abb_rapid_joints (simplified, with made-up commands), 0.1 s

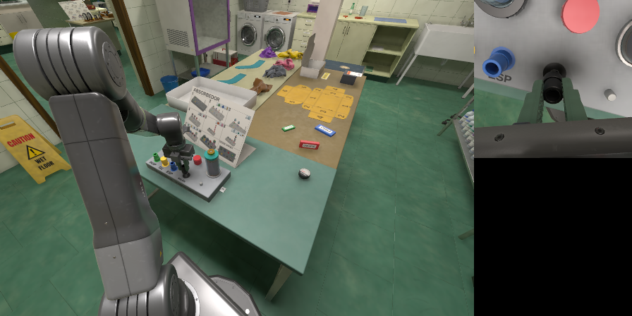R joints 39 41 90 0 49 23, 396 -354 92, 0 0 -100, -88 -48 0, 21. Torso joints 472. Base. Head -52 45. Camera -118 -66 696, 43 -56 -71, -79 -62 0
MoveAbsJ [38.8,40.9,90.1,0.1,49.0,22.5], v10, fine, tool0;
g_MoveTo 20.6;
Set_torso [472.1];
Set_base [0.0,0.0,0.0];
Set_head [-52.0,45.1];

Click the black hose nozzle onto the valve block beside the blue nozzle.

MoveAbsJ [38.9,40.8,90.2,0.1,48.9,22.5], v10, fine, tool0;
g_MoveTo 0.0;
